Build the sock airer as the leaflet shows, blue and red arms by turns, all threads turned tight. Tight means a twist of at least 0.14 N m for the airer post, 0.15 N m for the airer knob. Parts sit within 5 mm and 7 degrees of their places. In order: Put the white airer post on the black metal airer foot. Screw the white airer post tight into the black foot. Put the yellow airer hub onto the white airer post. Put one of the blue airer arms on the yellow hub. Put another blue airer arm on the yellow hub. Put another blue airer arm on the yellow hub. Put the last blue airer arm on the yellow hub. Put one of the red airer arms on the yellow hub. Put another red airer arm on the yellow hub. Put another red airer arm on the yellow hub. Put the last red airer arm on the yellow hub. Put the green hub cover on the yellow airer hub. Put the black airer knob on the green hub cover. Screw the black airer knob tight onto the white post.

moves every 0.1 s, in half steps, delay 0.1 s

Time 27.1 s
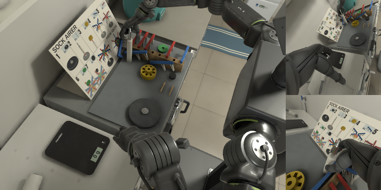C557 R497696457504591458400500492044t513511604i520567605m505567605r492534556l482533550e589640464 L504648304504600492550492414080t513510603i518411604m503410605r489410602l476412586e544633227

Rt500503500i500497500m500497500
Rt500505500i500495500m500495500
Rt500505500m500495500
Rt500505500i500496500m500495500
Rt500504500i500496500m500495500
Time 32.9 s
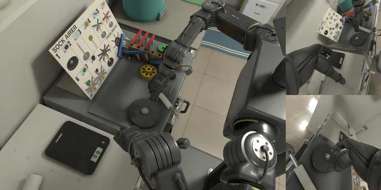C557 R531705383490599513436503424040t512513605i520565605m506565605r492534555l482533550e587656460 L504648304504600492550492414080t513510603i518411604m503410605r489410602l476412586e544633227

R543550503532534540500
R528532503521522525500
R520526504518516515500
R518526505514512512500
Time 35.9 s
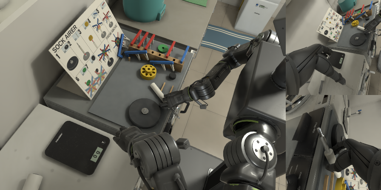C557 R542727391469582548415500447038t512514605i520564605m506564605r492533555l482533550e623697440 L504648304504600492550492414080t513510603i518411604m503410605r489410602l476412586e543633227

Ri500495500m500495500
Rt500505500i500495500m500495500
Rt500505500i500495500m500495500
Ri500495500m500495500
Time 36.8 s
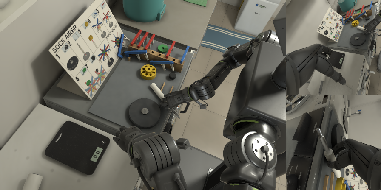C557 R542728391469582548415500447021t513523604i520556605m506557605r492534554l482533549e623697440 L504648304504600492550492414080t513510603i518411604m503410605r489410602l476412586e543633227

R502478499t501514496r500500498l501501498
R497460499498498501500i499492498r500500498l501500498
R485438499492496496500r500500498l500500498
R472422497481492487500r500500498l500500498
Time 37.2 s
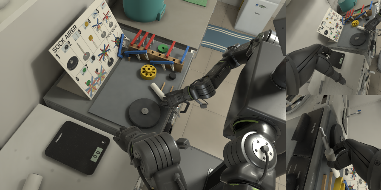C557 R542724391469582548416500446020t513523604i520556605m506556605r492534552l483533547e621696440 L504648304504600492550492414080t513510603i518411604m503410605r489410602l476412586e543633227

R463404497459484471500e415456549
R463394495439476457500r500500498l500500498e397410582
R463392495427472444500e394370600
R464396493422470435500e400354592
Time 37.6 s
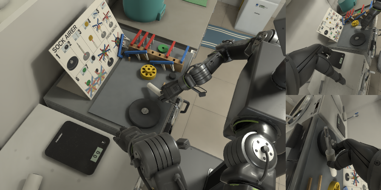C557 R536710389481595526421501438020t513523604i520556605m506556605r492534549l482533544e606686450 L504648304504600492550492414080t513510603i518411604m503410605r489410602l476412586e543633227

R457400491420472429500r500501499l500501499e406372560
R452404488421472427500e404400527
R442408483424472422500e392422498
R433416476428472421500e376430473
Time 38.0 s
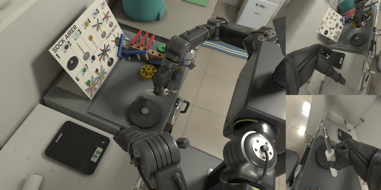C557 R531695386520597486434503425020t512523604i520556605m506556605r492534548l482534543e590667457 L504648304504600492550492414080t513510603i518411604m503410605r489410602l476412586e544633227

R420430467434472421500r499501499l500501499e360438445
R416452462443474428500e362448425
R432488466459480446500e388458427
R454514475474488464500e422466443
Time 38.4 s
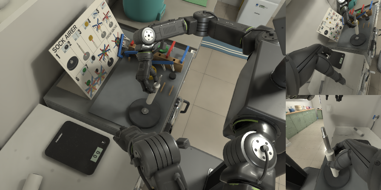C557 R520684379563568463448501414020t512523604i520556605m506556605r491535547l482535543e568659446 L503648304504600492550491414080t513510603i518411604m503410605r489410602l476412586e544633227

R477520489e458478468
hold
hold
hold
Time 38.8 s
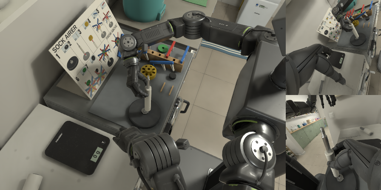C557 R516687377572557460452500412020t512523604i520556605m506556605r491535547l482535543e563656442 L504648304504600492550492414080t513510603i518411604m503410605r489410602l476412586e544633227

R502500499
hold
hold
Rr500501500l501499502
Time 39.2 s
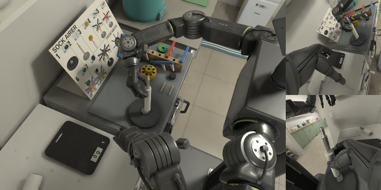C557 R515687377572557460451500413020t512523604i520556605m506556605r491535547l482535543e563656442 L504648304504600492550492414080t513510603i518411604m503410605r489410602l476412586e544633227

hold
hold
Rl501499501
hold
Rr500500499l501499501
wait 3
R501500504
R497502505e492490496
R494504508e490486495
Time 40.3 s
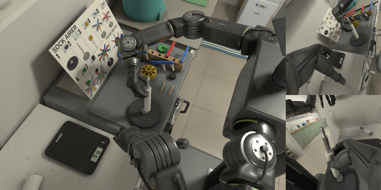C557 R515687377572557460451500413020t512523604i520556605m506556605r491536547l483533545e563656442 L504648304504600492550492414080t513510603i518411604m503410605r489410602l476412586e544633227

R492506509e489486493
R492508509e491490492
R496508506e491494492
R499510503
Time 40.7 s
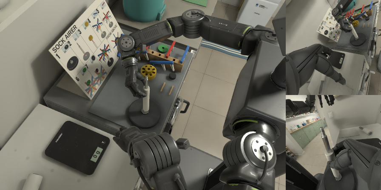C557 R514688378572557460451500413020t512523604i520556605m506556605r491536547l483533545e561654441 L504648304504600492550492414080t513510603i518411604m503410605r489410602l476412586e544633227

R503512501
R506514498
R508514498
R511510496
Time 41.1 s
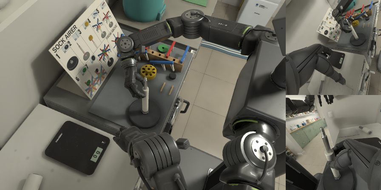C557 R513691378572557460451500413020t512523604i520556605m506556605r491536547l483533545e561655441 L504648304504600492550492414080t513510603i518411604m503410605r489410602l476412586e544633227

R513506494
R515504493
R513502494
Rl500499501
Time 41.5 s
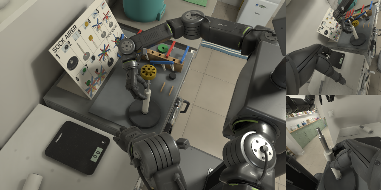C557 R515692377572558460451500413020t513523604i520556605m506555605r491536547l483533545e562655442 L504648304504600492550492414080t513510603i518411604m503410605r489410602l476412586e544633227

R508500498
hold
hold
Rm500495498
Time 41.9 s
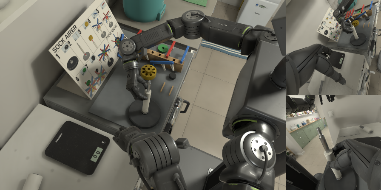C557 R515692377571558460451500413020t512523604i520556605m506555604r491536547l482532546e562655442 L504648304504600492550491414080t513510603i518411604m503410605r489410602l476412586e544633227

Rm500496499
hold
Re503514497
Re504526494
R507502502500528500500
R509502508500572500500
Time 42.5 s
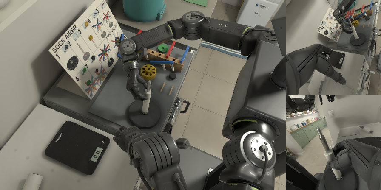C557 R515692377570558459449501414020t512523604i520555605m506555604r491536547l482532546e564658442 L503648304504600492550492414080t513510603i518411604m503410605r489410602l476412586e544634227

R514504510500612500500
R518504511501636502500e656480609
R520500508498622501500e622450584
R516496503494588502500t499515496
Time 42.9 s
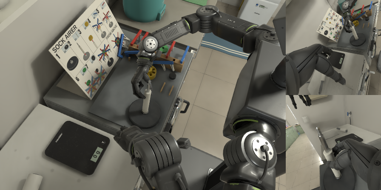C557 R516693378531560426407502463020t514523604i520556605m506556605r491536547l482532546e585656459 L504648305504600492550492414080t513510603i518411604m503410605r489410602l476412586e544633227

R510496499494556502500t498514496i499494498
R506500500496540501500i499493498e509440516
R506498500498532501500
R512496492496526501500
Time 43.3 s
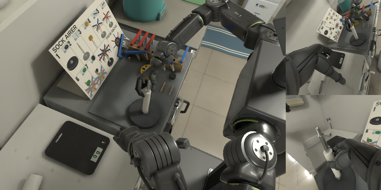C557 R516693378508558419400501491020t513523604i520556605m506556605r491536547l482532546e589645463 L504648304504600492550491414080t513510603i518411604m503410605r489410602l476412586e544633227

R510496492496526501500
R507498496498528501500
R506498500501532502500m500495499
R508500498501538502500
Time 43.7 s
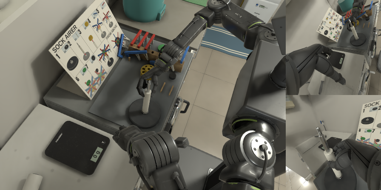C557 R517692378496557418400501505020t512524604i520557605m506557605r491536547l482532546e595655464 L504648305504600492550491414080t513510603i518411604m503410605r489410602l476412586e544633227

R511502494503560501500t501512497
R512502492501586502500m500494498
R511498494499594503500t501510497i499493498
R508496498497582503500t501511497m500495499
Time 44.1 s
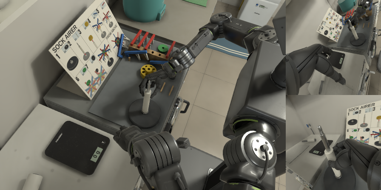C557 R517693377467559427409501542020t512526603i521558605m506559606r491536547l482532546e602675457 L504648305504600492550491414080t513510603i518411604m503410605r489410602l476412586e544633227

R505496496497564503500
R504498499499550503500
R506498498499544503500
R505498496499540503500e499574420
